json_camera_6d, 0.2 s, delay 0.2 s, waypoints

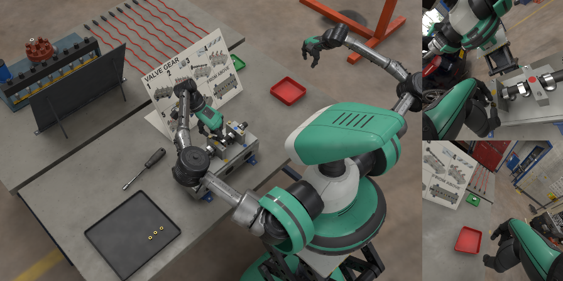R 385 -313 1679, 2 61 79, -43 -71 56, 22, tips 15 21 124, 16 72 125, 6 44 74, -10 40 66, -21 39 60. L -1 -10 1578, 2 61 80, -87 -38 31, 7, tips 18 -31 106, 18 -62 108, 6 -43 74, -10 -40 66, -21 -39 60. Base. Camera 1404, -2 -61 -80
{"right": {"position": [0.385, -0.313, 1.679], "rotation": [-0.902, 0.354, -0.246, -0.431, -0.709, 0.558], "gripper": 0.022, "thumb": [0.015, 0.021, 0.124], "index": [0.016, 0.072, 0.125], "middle": [0.006, 0.044, 0.074], "ring": [-0.010, 0.040, 0.066], "little": [-0.021, 0.039, 0.060]}, "left": {"position": [-0.001, -0.010, 1.578], "rotation": [-0.485, 0.700, -0.524, -0.874, -0.377, 0.305], "gripper": 0.007, "thumb": [0.018, -0.031, 0.106], "index": [0.018, -0.062, 0.108], "middle": [0.006, -0.043, 0.074], "ring": [-0.010, -0.040, 0.066], "little": [-0.021, -0.039, 0.060]}, "base": [0.000, 0.000, 0.000]}

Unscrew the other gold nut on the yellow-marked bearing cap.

{"right": {"position": [0.385, -0.313, 1.678], "rotation": [-0.898, 0.362, -0.252, -0.440, -0.705, 0.557], "gripper": 0.022, "thumb": [0.015, 0.021, 0.124], "index": [0.015, 0.072, 0.126], "middle": [0.006, 0.044, 0.074], "ring": [-0.010, 0.040, 0.066], "little": [-0.021, 0.039, 0.060]}, "left": {"position": [-0.001, -0.009, 1.580], "rotation": [-0.447, 0.716, -0.537, -0.895, -0.346, 0.283], "gripper": 0.001, "thumb": [0.018, -0.031, 0.106], "index": [0.019, -0.054, 0.108], "middle": [0.006, -0.044, 0.073], "ring": [-0.010, -0.039, 0.066], "little": [-0.022, -0.040, 0.059]}, "base": [0.000, 0.001, 0.000]}
